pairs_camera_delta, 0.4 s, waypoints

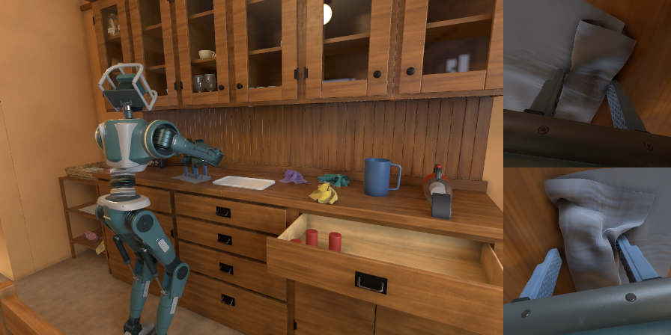R -329 55 1795, 3 98 20, -55 18 -82, 67. L -418 44 1864, 3 98 20, 55 -19 82, 52. Base. Camera 599, -3 -98 -20

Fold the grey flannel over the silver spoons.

R: position x=+0 y=+0 z=+0 rotation rx=+0.0 ry=+0.0 rz=-0.1 grip=-6 | L: position x=+0 y=+0 z=+0 rotation rx=+0.0 ry=-0.1 rz=+0.0 grip=-6 | base forward=+0 left=+0 turn_left=+0.0
